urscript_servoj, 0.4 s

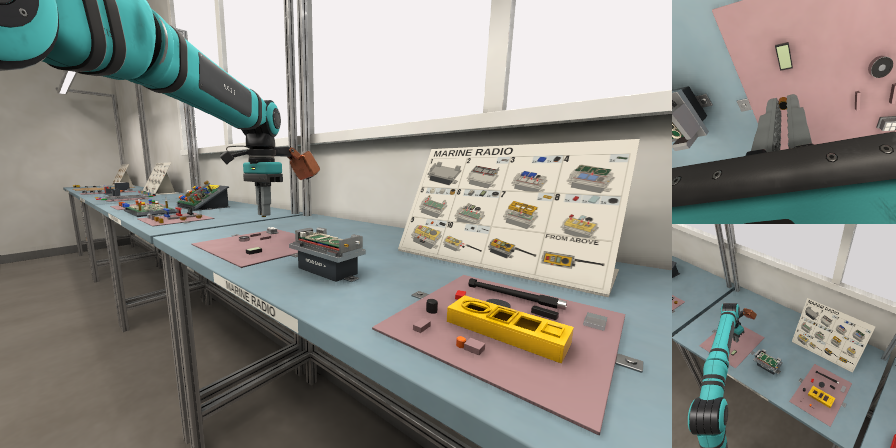R joints -38 14 82 0 83 34, 645 459 107, 0 0 -100, -7 100 0, 9. Camera 277 -254 216, 64 75 -18, 76 -65 -1
servoj([-0.6646, 0.2469, 1.4376, 0.0047, 1.4544, 0.5974])
rq_move(234)

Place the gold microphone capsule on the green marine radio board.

servoj([-0.4967, 0.1702, 1.5255, -0.0020, 1.4447, 0.4298])
rq_move(255)
